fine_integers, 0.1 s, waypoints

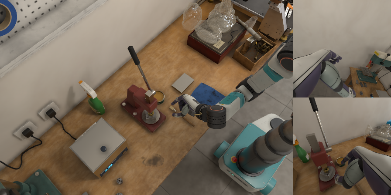R 315 -454 170, 48 -47 -74, -71 -70 -1, 19, tips 15 21 122, 15 74 123, 6 35 83, -9 30 77, -18 31 68. L 555 45 569, 27 -79 -55, -95 -33 0, 93, tips 15 10 122, 21 -103 119, 4 -105 123, -13 -106 119, -28 -101 98. Camera 704 -204 1136, -32 -35 -88, -68 73 -4
31518,-45404,17042,24940,-10415,9648,1875,1484,2086,12168,1524,7417,12270,607,3506,8334,-852,3034,7676,-1779,3086,6806,55499,4536,56852,19279,-13765,10381,9310,1497,968,12203,2127,-10339,11906,399,-10491,12290,-1257,-10562,11937,-2837,-10150,9843

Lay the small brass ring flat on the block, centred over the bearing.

31258,-44611,17687,25009,-10257,9678,1910,1493,2077,12170,1513,7398,12267,607,3606,8634,-847,3081,7754,-1765,3158,6896,55502,4527,56846,19283,-13758,10388,9310,1497,968,12203,2127,-10338,11906,399,-10490,12291,-1257,-10562,11937,-2838,-10149,9843
